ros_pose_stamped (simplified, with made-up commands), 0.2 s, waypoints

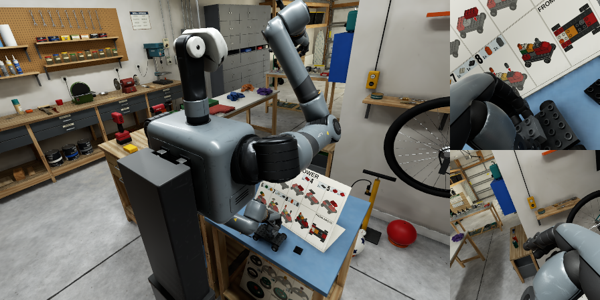R 537 13 1608, 33 75 -57, 91 -41 -1, 96, tips 17 -13 122, 29 106 123, 6 107 125, -18 107 121. L 329 -81 882, 3 0 -100, -100 -1 -3, 25, tips 17 -27 123, 25 -69 124, 6 -68 124, -14 -43 57. Base. Camera -337 -456 1687, 65 61 -46, 66 -75 -7
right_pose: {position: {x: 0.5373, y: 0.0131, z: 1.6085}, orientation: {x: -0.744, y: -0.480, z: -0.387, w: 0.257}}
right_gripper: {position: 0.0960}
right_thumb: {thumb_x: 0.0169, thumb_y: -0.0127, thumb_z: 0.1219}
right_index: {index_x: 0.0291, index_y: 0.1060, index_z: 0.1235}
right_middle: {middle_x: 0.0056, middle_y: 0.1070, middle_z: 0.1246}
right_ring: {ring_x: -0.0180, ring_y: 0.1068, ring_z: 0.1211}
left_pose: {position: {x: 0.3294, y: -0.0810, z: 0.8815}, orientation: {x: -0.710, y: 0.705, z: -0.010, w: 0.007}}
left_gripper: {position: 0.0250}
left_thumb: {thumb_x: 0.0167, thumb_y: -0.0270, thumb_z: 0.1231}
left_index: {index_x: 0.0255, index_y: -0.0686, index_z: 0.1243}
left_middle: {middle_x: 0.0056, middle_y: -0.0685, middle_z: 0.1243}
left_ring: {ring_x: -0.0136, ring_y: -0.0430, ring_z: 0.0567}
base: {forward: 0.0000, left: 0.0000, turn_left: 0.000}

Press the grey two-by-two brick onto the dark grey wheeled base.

right_pose: {position: {x: 0.5375, y: 0.0132, z: 1.6084}, orientation: {x: -0.744, y: -0.480, z: -0.387, w: 0.257}}
right_thumb: {thumb_x: 0.0168, thumb_y: -0.0127, thumb_z: 0.1219}
right_index: {index_x: 0.0291, index_y: 0.1059, index_z: 0.1235}
left_pose: {position: {x: 0.3294, y: -0.0813, z: 0.8784}, orientation: {x: -0.711, y: 0.703, z: -0.010, w: 0.007}}
left_gripper: {position: 0.0104}
left_thumb: {thumb_x: 0.0219, thumb_y: -0.0646, thumb_z: 0.1061}
left_index: {index_x: 0.0235, index_y: -0.0476, index_z: 0.1174}
left_middle: {middle_x: 0.0056, middle_y: -0.0484, middle_z: 0.1153}
left_ring: {ring_x: -0.0135, ring_y: -0.0431, ring_z: 0.0567}
